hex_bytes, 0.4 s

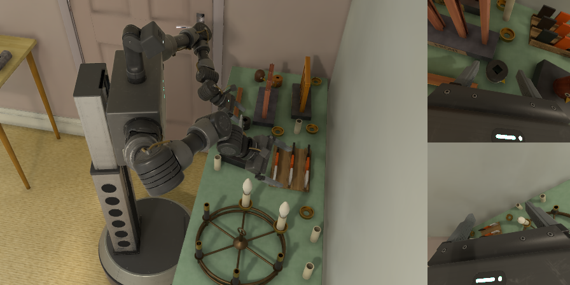R 228 1045 870, 82 58 1, -27 40 -87, 110. L 149 1396 1465, 76 64 -9, -12 0 -99, 81. Base. Camera 1467, 1 73 68, 100 -1 0

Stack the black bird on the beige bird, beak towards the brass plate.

8008008008008008000007227F79AB80080080042C800800800
